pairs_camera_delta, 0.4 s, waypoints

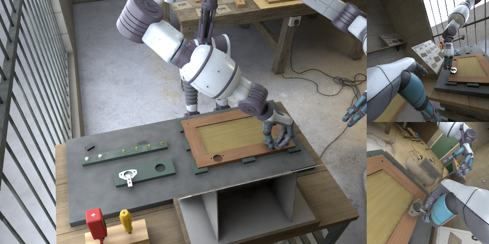R 349 77 1276, 6 84 55, 96 -19 19, 11, tips 21 41 153, 30 74 155, 5 72 154. L 628 -30 1258, -42 68 61, 59 -30 75, 119, tips 21 14 152, 30 -130 154, 6 -130 154. Base. Camera 1078, 0 -69 -72

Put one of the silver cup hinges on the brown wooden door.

R: position x=+5 y=-1 z=+0 rotation rx=-0.3 ry=+0.3 rz=-0.3 grip=-11 thumb thumb_x=+0 thumb_y=+11 thumb_z=-3 index index_x=+0 index_y=-7 index_z=-2 middle middle_x=+0 middle_y=-3 middle_z=-1 | L: position x=-1 y=+0 z=-1 rotation rx=-0.1 ry=+0.0 rz=-0.1 index index_x=+0 index_y=+0 index_z=+0 | base forward=+0 left=+0 turn_left=+0.0
